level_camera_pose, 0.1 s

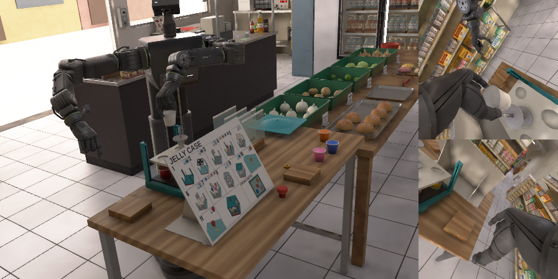R -447 536 1294, 1 100 0, 76 0 -65, 47, tips 13 -2 104, 13 80 105, 5 36 62, -8 34 55, -18 33 50. L -191 464 1467, 12 99 -11, 72 -1 70, 31, tips 13 -8 105, 13 -66 105, 5 -38 53, -9 -35 47, -18 -35 43. Base. Camera 763, -3 37 93, 100 8 0
R388634574501600500576500435047t500500500i500500500m500500500r500500500l500500500 L452616617512599489572499570031t500500500i500500500m500500500r500500500l500500500 B500500500

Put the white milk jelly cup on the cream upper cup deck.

Ri501500500r500500499 L447632614512599488572500570015t501490499i501510499
